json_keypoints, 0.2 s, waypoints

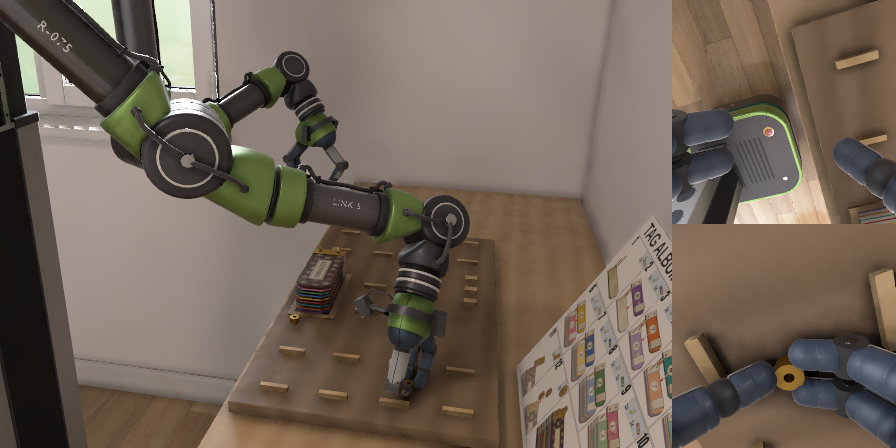R 578 -47 21, 0 0 -100, 25 97 0, 6, tips 0 -12 130, 12 11 131, -12 11 131. L 319 483 131, 0 0 -100, 93 -36 0, 53, tips 0 36 133, 12 -35 134, -12 -35 134. Base. Camera 638 -836 583, -19 91 -37, 98 21 1
{"right": {"points": [578.4, -47.3, 140.9, 575.2, -60.2, 20.9, 581.8, -34.7, 20.9], "thumb": [0.0, -12.3, 129.6], "index": [11.5, 11.2, 131.2], "middle": [-11.5, 11.1, 131.1]}, "left": {"points": [318.5, 482.9, 251.4, 352.9, 469.4, 131.4, 284.4, 496.0, 131.3], "thumb": [0.0, 35.7, 133.2], "index": [11.5, -34.9, 134.1], "middle": [-11.5, -34.9, 133.9]}, "base": [0.0, 0.0, 0.000]}

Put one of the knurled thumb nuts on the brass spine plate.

{"right": {"points": [578.5, -47.3, 140.2, 575.7, -58.9, 20.2, 581.6, -35.9, 20.2], "thumb": [0.0, -9.9, 127.6], "index": [11.5, 9.7, 129.7], "middle": [-11.5, 9.6, 129.6]}, "left": {"points": [318.9, 483.0, 251.2, 353.2, 469.5, 131.2, 284.7, 496.1, 131.1], "index": [11.5, -35.0, 134.0], "middle": [-11.5, -35.0, 133.8]}}
